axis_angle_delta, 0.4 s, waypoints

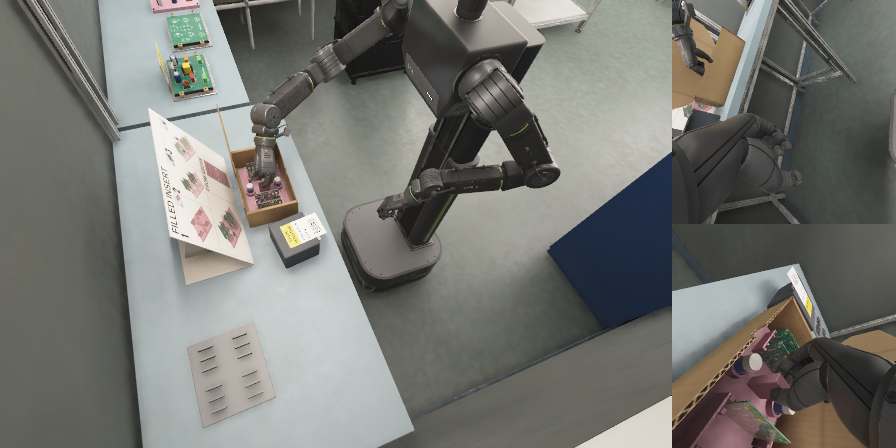R 597 -13 915, 33 1 -94, 4 100 2, 9, tips 12 28 105, 20 49 105, 5 50 105, -8 36 47, -18 35 42. L 224 187 817, 10 26 -96, -81 58 7, 28, tips 12 -19 105, 19 -59 105, 6 -60 105, -8 -33 55, -18 -33 50. Base. Camera 680 694 1839, -23 -45 -86, -94 35 7

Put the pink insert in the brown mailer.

right position: 0.0 0.0 0.0; gripper: 0.0; thumb: 0.2 1.6 -0.5; index: -0.1 -1.0 -0.3; middle: 0.0 -0.6 -0.3; ring: 0.0 0.0 0.0; little: 0.0 0.0 0.0
left position: 0.0 0.0 0.0; gripper: 7.8; thumb: 0.1 2.9 -0.1; index: -0.2 -3.0 0.0; middle: -0.2 -2.4 0.2; ring: -0.3 -3.6 4.8; little: -0.2 -2.0 4.0
base: 0.0 0.0 0.0
